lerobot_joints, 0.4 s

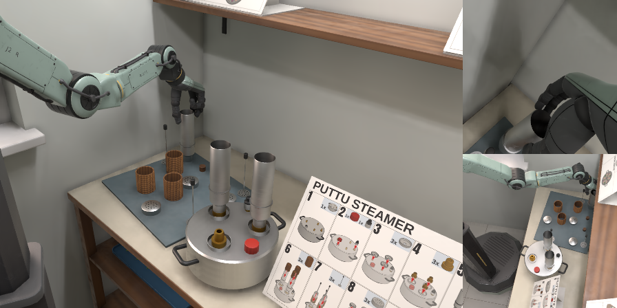R joints 48 40 56 -7 -60 12, 582 -570 188, 0 0 -100, 52 -86 0, 63, tips 20 15 149, 30 97 150, 8 97 150, -13 49 79. Torso joints 827. Base. Camera -641 -213 752, 80 -35 -49, -38 -92 3
{"j1.pos": 48.3, "j2.pos": 40.3, "j3.pos": 56.1, "j4.pos": -7.4, "j5.pos": -60.1, "j6.pos": 12.1, "grip.pos": 54, "thumb_x.pos": 19.6, "thumb_y.pos": 15.1, "thumb_z.pos": 148.7, "index_x.pos": 30.4, "index_y.pos": 96.8, "index_z.pos": 150.0, "middle_x.pos": 8.5, "middle_y.pos": 96.8, "middle_z.pos": 149.9, "ring_x.pos": -13.4, "ring_y.pos": 48.8, "ring_z.pos": 79.1, "t1.pos": 827.3, "forward.pos": 0.0, "left.pos": 0.0, "turn_left.pos": 0.0}

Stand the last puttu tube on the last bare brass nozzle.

{"j1.pos": 48.3, "j2.pos": 40.2, "j3.pos": 56.2, "j4.pos": -7.2, "j5.pos": -60.1, "j6.pos": 11.7, "grip.pos": 35, "thumb_x.pos": 19.7, "thumb_y.pos": 25.0, "thumb_z.pos": 148.7, "index_x.pos": 30.4, "index_y.pos": 86.8, "index_z.pos": 150.0, "middle_x.pos": 8.5, "middle_y.pos": 87.4, "middle_z.pos": 149.9, "ring_x.pos": -13.3, "ring_y.pos": 48.8, "ring_z.pos": 78.8, "t1.pos": 827.3, "forward.pos": 0.0, "left.pos": 0.1, "turn_left.pos": 0.0}
